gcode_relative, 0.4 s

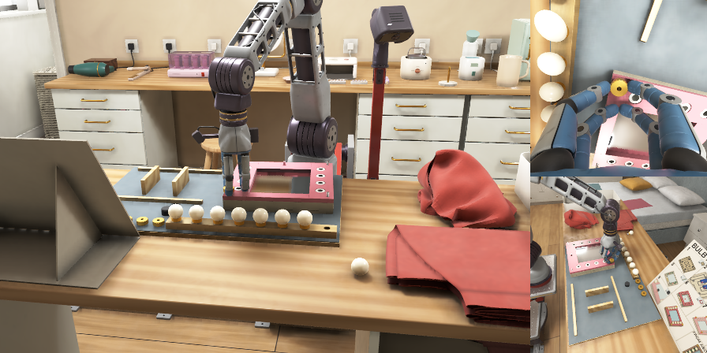R 746 -147 869, -1 -1 -100, -95 -30 1, 22, tips 19 -18 147, 18 20 147, -18 7 143, -18 -7 143. Base. Camera 1786 86 1314, -92 -15 -37, -15 99 -2

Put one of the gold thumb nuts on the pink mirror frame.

G91 G1 X-10.0 Y-9.6 Z-0.2 A0.2 B-0.4 C49.4 S31.5
M100 (thumb) 0.0 -4.9 0.0
M100 (index) 0.0 5.3 0.3
M100 (middle) 0.0 11.5 3.1
M100 (ring) 0.0 -12.4 3.4
